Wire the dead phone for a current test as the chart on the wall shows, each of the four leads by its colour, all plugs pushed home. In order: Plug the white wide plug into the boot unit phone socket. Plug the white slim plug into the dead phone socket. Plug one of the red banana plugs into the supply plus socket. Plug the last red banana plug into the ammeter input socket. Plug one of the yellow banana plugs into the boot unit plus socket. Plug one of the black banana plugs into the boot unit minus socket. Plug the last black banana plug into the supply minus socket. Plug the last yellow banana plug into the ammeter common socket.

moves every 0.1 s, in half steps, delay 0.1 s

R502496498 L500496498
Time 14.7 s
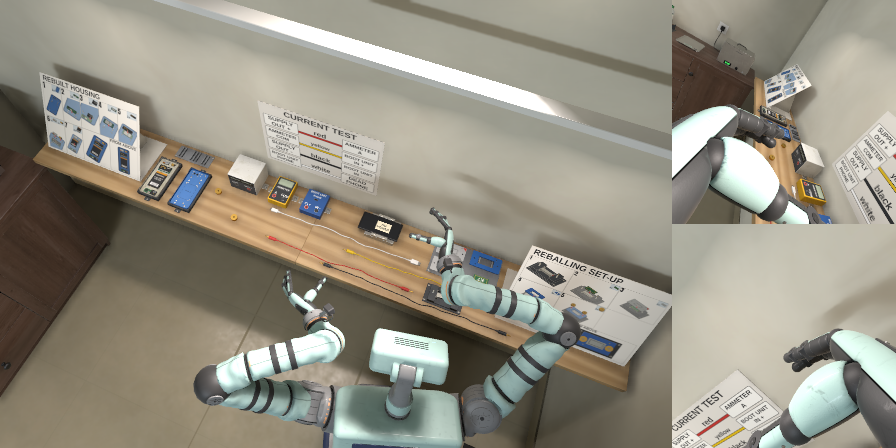C562 R563794404422503563563505577081t513490603i518589604m503590605e649811337 L485813373521521595598489481081t513510603i518411604m503411605e432811301

R501494496 L501494496
R501486494e498496502 L501488494e504486489
R501478494502500500500e499490504 L501478494e506472478
R500470492e498480500 L500470492502500500500e507460476
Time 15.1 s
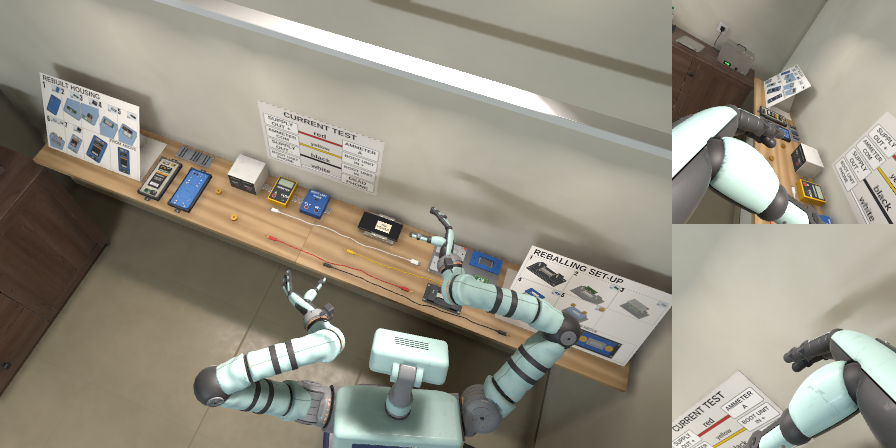C562 R563792404422504563563505577081t513490603i518589604m503590605e648811337 L485811373521521595598489481081t513510603i518411604m503411605e432810300

R500464492e498472498 L500466492e509450476
R501458494e497466495 L499458494e511442473
R499454496e495462495 L499454496e513438473
R500448498e495460495 L500448498500500500500e515438474
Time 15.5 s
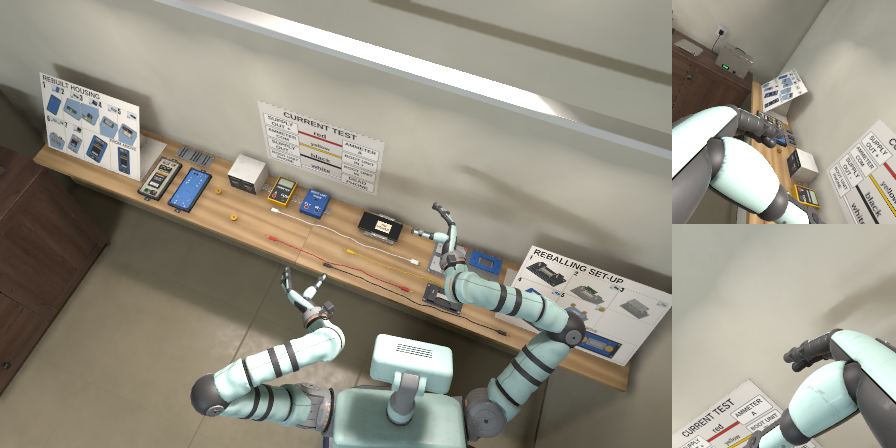C562 R563783402422503563563504578081t513490603i518589604m503590605e648804336 L485803371521520596598489481081t513510603i518411604m503411605e434799294

R502448500e494460493 L500448498e514440477
R502456498e496462493 L502456498e512442479
R502460498e496464493 L502460498e511444483
R502460498e496464493 L500458498e511446483
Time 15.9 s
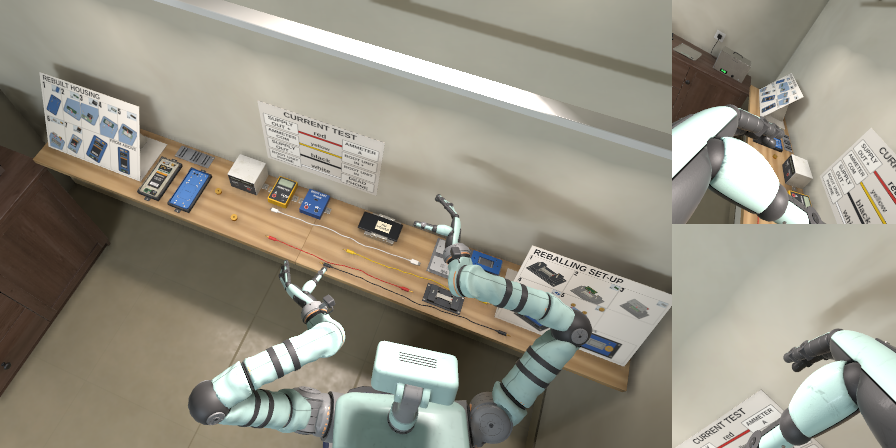C562 R563773402422503563563504578081t513490603i518589604m503590605e647795334 L485793371521520596598489481081t513510603i518411604m503411605e437786288

R500458498e496464493 L499458496e511446483
R500456498e495464495 L501458496e511446485
R500460498e497464495 L502458498e512446487
R502458498e496464493 L500458498e512448487
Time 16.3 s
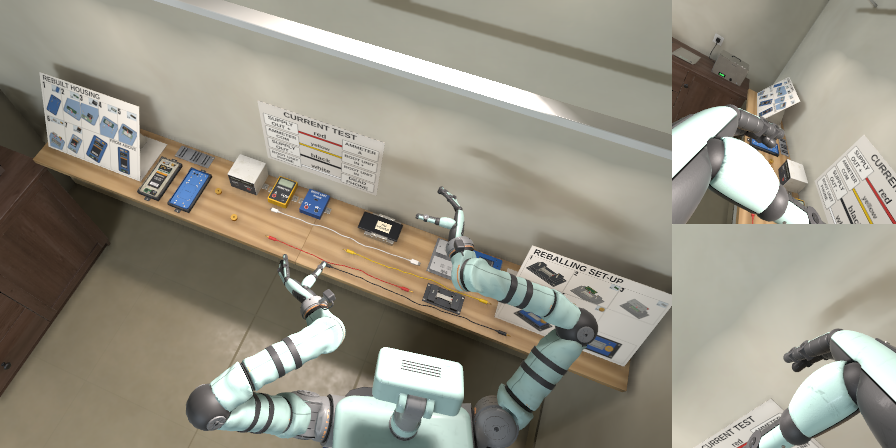C562 R563763402422503563563504578081t513490603i518589604m503590605e646784332 L485782371521520596598489481081t513510603i518411604m503411605e440771283

R502458500e496464493 L500460498e510450488
R502462498e497464495 L500460498e510450490
R500462498e497464495 L500460498e510450490
R500458498e495464495 L502458498e512450489
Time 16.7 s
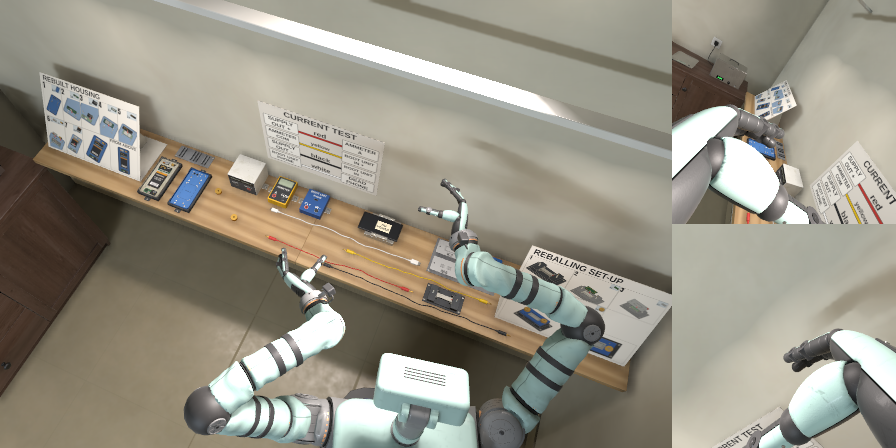C562 R563755402422503563563504578081t513490603i518589604m503590605e645778330 L485775372521520596598489481081t513510603i518411604m503411605e442762281

R502462498e497466496 L502462498e511452492
R502460498e497466496 L500460498e509452492
R500458500e497464496 L500458498e509452492
R500458500e495462497 L500458498e509452494
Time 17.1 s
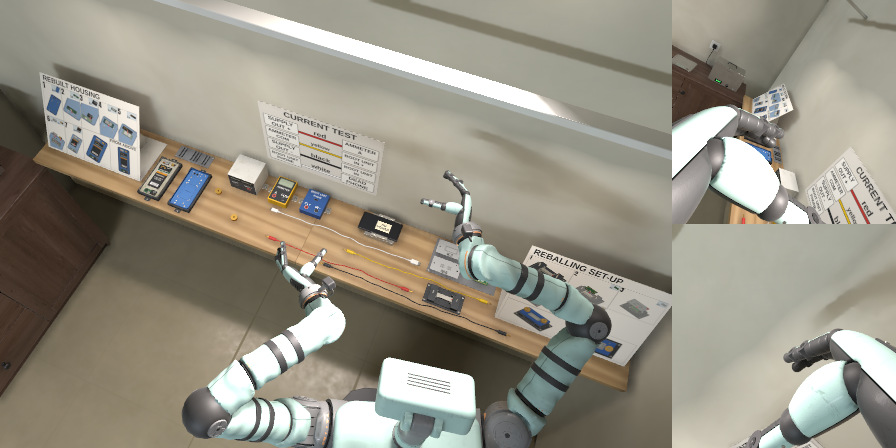C562 R563746403422503563563505578081t513490603i518589604m503590605e645770329 L485766372521520596598489481081t513510603i518411604m503411605e444751279

R502460498e497464496 L500460498e509452494
R502458498e497464496 L500458498e507452496
R502458500e497462496 L502456498e504454499
R500458500e497462496 L502458498e502456502
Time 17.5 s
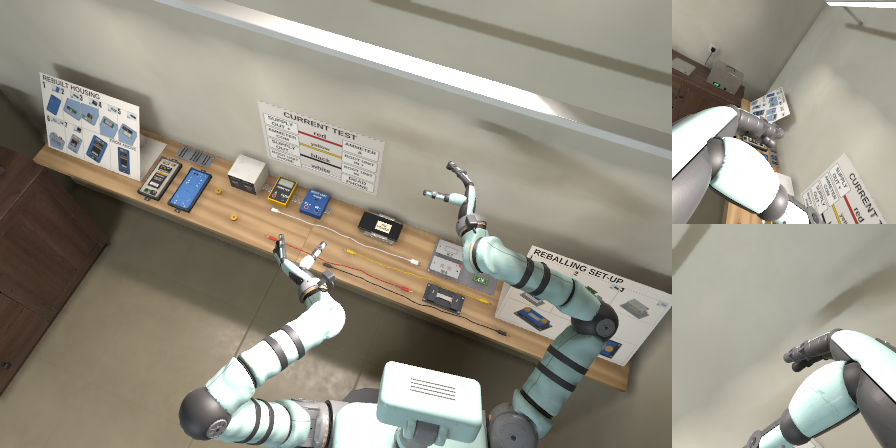C562 R563737403422503563563504578081t513490603i518589604m503590605e644762328 L485757372521520596598489481081t513510603i518411604m503411605e446741277

R500460498e498464498 L500458498e502456502
R500460498e498464498 L500460500e502456502
R500458498e498464498 L502460500e502458502
R502462498e498466500 L502460498e500460502
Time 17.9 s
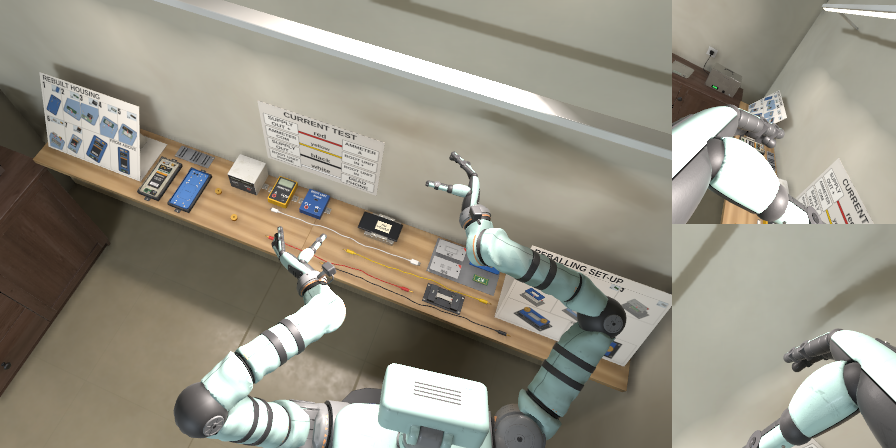C562 R563728403422503563563504578081t513490603i518589604m503590605e643751327 L485747372521520596598489481081t513510603i518411604m503411605e447728277

R502460500e498466500 L500460498498500500500e500460502
R500460500e498464500 L500460498e500458502
R500460498e498464500 L500460498e500458502
R502460498e498466502 L502460498e500458502
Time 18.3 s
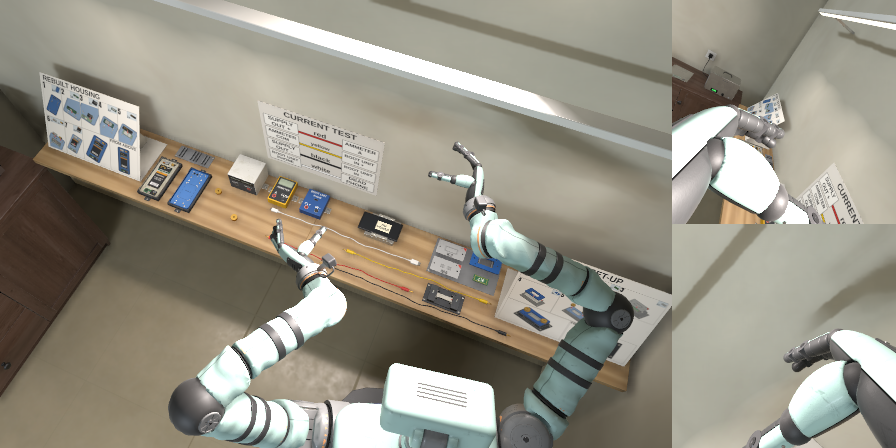C562 R563720404422503563563504578081t513490603i518589604m503590605e643745327 L485740373521521595598489481081t513510603i518411604m503411605e447722277

R502466498498500500500e500468502 L502464498e501460504
R500472498e503470504 L500472498e501460504
R500480498e501482504 L500480498e500472502
R502488498 L502486498e500486502
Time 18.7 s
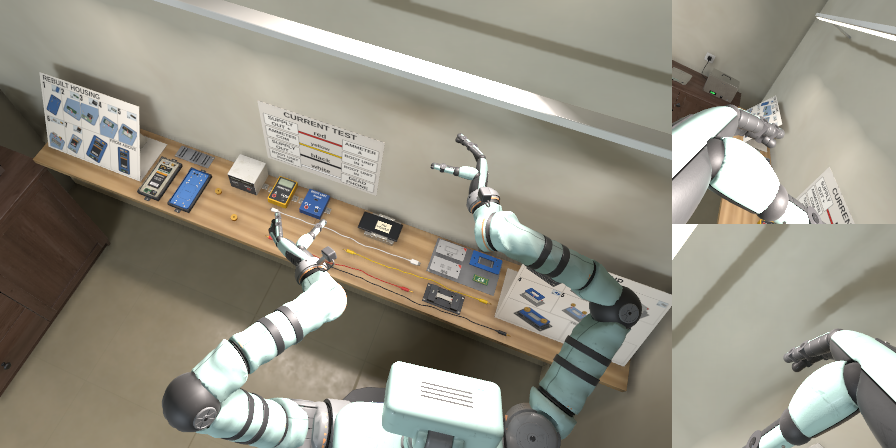C562 R563714404422504563563505578081t513490603i518589604m503590605e643738328 L485733373521521595598489481081t513510603i518411604m503411605e447713278

R502494498
hold
hold
hold
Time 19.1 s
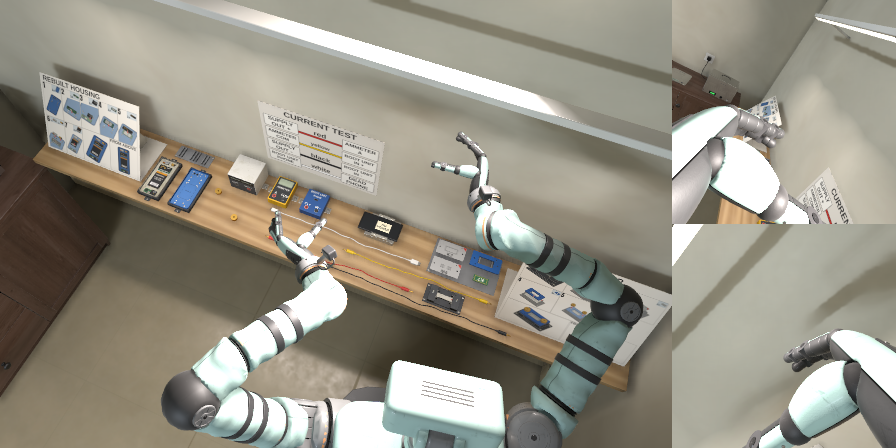C562 R563713404422504563563505578081t513490603i518589604m503590605e643737328 L485733373521521595598489481081t513510603i518411604m503411605e447711278

hold
R499496496
R497504496496498503500
R493518497490492510500
R489536498483486518500
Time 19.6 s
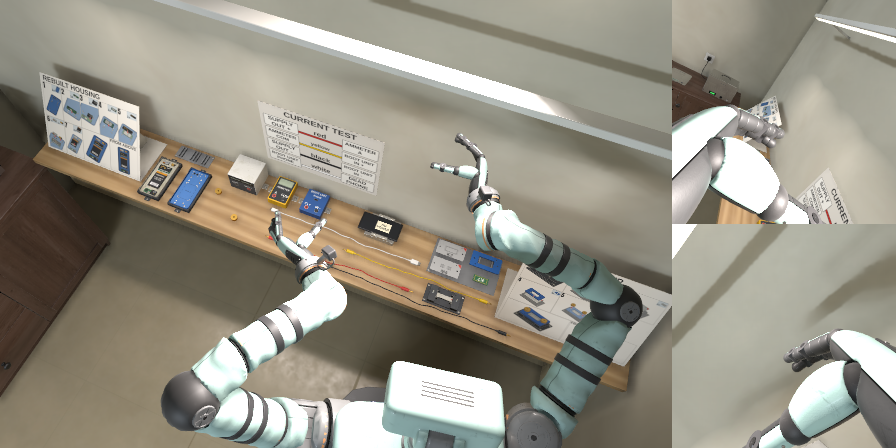C562 R562716404420503561561510579081t513490603i518589604m503590605e643738329 L485733373521521595598489481081t513510603i518411604m503411605e447711278

R483554495473482526500
R478568490462476534500e513542512
R476576483454472544500e518550508
R474582475446470554500e522564508
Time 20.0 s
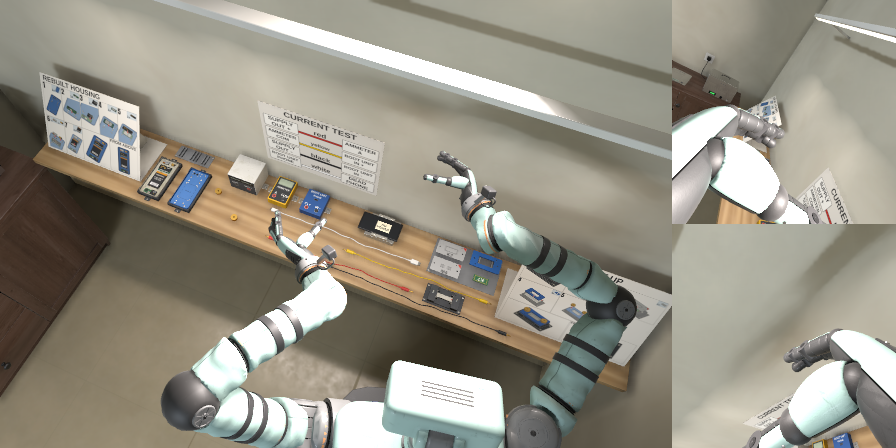C562 R558728403412497548543540581081t513490603i518589604m503590605e645745331 L485733373521521595598489481081t513510603i518411604m503411605e447711278

R477582466438470564500e524576505
R481574457428470576500e525586501
R490566451420470586500e529596492
R504552452413474594500e531598481
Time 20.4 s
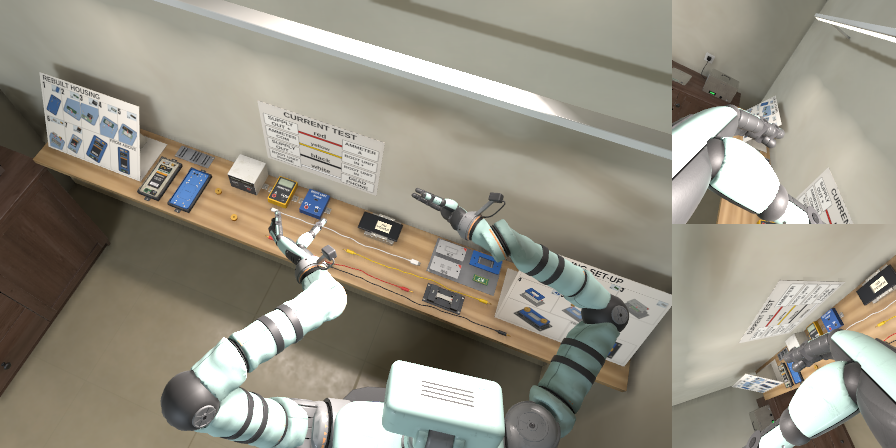C562 R553745395412470537492586551081t513490603i518589604m503590605e650761332 L485733373521521595598489481081t513510603i518411604m503411605e447711278

R524538458406480599500e531604471
R544530466399484605500e530608459
R565528476395488612500e528612447
R586528490393492614500e523610436
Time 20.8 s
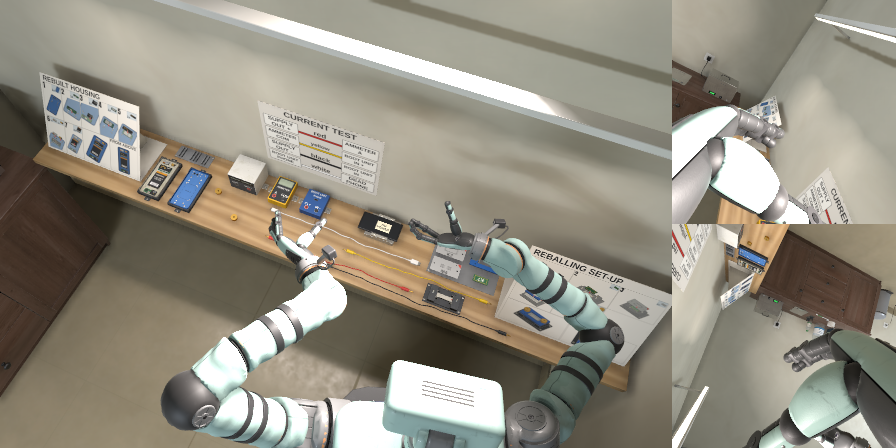C562 R563754388447447566418552477081t513490603i518589604m503590605e660789322 L485733373521521595598489481081t513510603i518411604m503411605e447711278

R604540501391498615500
R618556506391504615500
R626576506393508616500
R627596500397512613500e509582394
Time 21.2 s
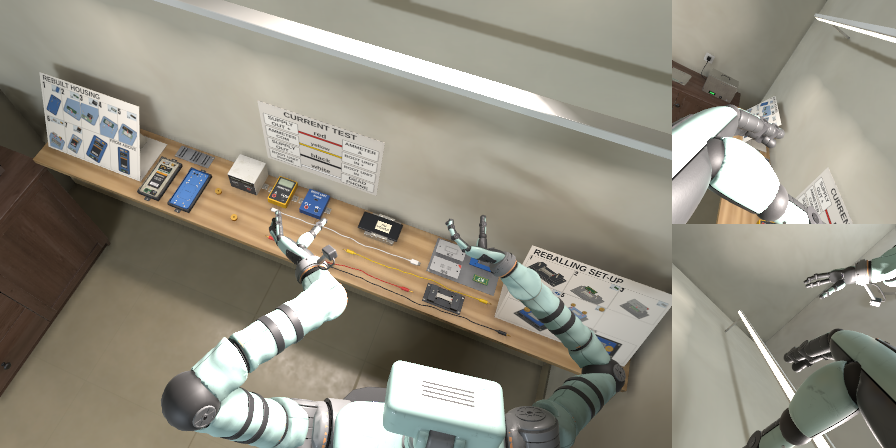C562 R590769390481490598418447479081t513490603i518589604m503590605e665808302 L485733373521521595598489481081t513510603i518411604m503411605e447711278

R624614488402516608500
R615626474407522603500
R600628459412524596500
R584626444416526589500e498520392
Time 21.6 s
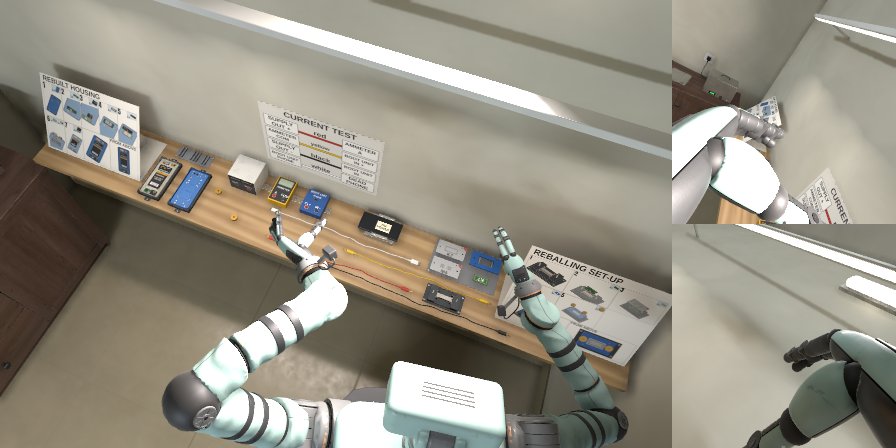C562 R616798385479546586481412543081t513490603i518589604m503590605e667819277 L485732373521521595598489481081t513510603i518411604m503411605e447711278

R569618430423528579500e495512397
R554606423431528570500e493504406
R539594420437526562500e493498418
R505498493498500502500 L505494495 B500500500
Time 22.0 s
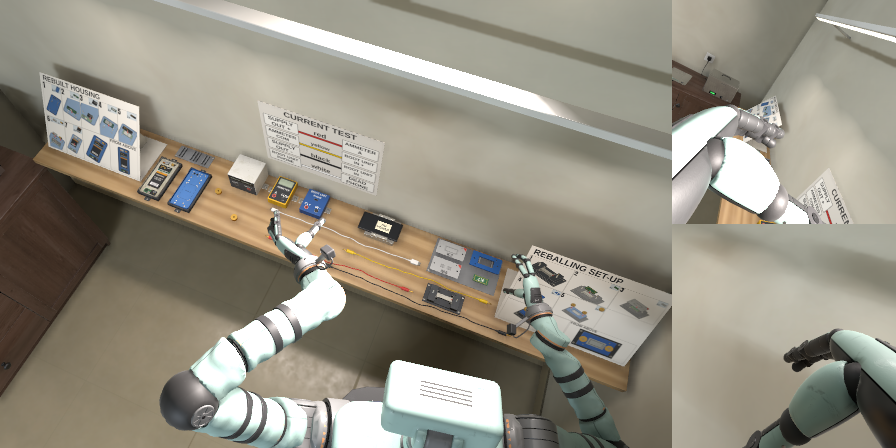C562 R623813377469564571515430570081t513490603i518589604m503590605e666820265 L484733373521521595598489481081t513510603i518411604m503411605e447711278

hold
hold
R500498500
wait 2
Ri499500500m500489500
Ri497500500m500467492
